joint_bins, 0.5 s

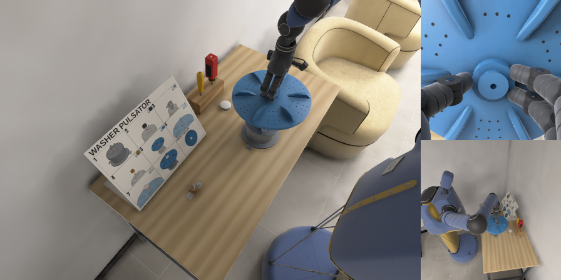R joints 133 42 -118 130 -72 24 81, 577 -204 235, 0 0 -100, -6 100 0, 42, tips 0 -33 176, 15 32 177, -15 32 178. Torso joints 603. Base. Camera 334 503 940, 34 -45 -82, -80 -60 0

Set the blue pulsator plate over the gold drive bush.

115 119 128 132 138 113 148 45 128 128 128 128 128 128 128 128 128 129 128 128 128
